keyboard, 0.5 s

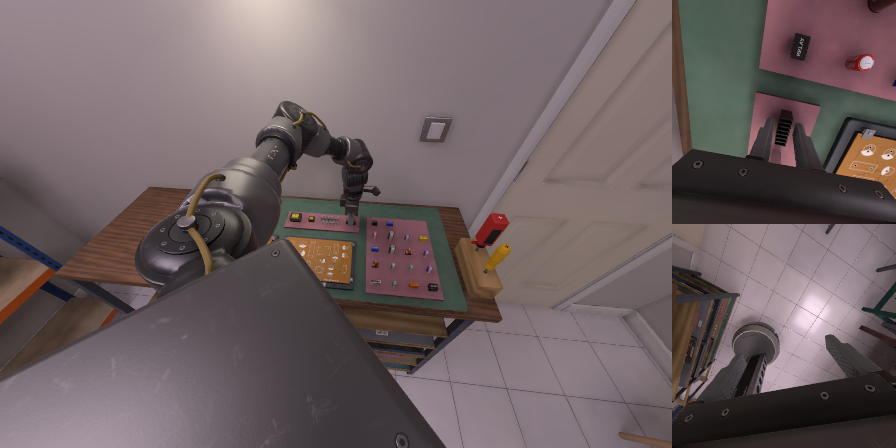R 585 304 -203, 0 100 0, 59 0 -81, 110. L 60 646 636, 0 100 0, -11 0 -99, 27. Base. Head 54 47. Camera 689, 0 73 69, 100 0 0

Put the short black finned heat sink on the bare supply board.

L> x27
